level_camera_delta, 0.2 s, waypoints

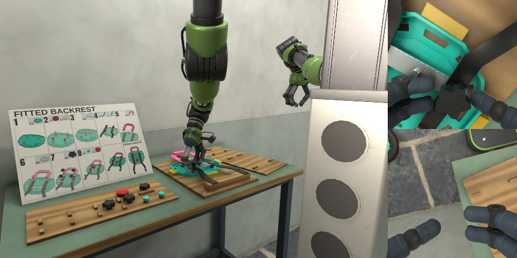R 429 104 1023, 0 100 0, -90 0 -44, 23, tips 0 -20 129, 12 20 131, -12 20 131. L -2 316 880, 0 100 1, -48 1 -88, 36, tips 0 27 129, 12 -26 131, -12 -27 131. Base. Camera 355, 0 19 98, 100 0 0

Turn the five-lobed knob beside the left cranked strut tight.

R500500500500500500499t500500500i500499500m500499500 L500499499499426500501t500500500i500500500m500500500 B500500500
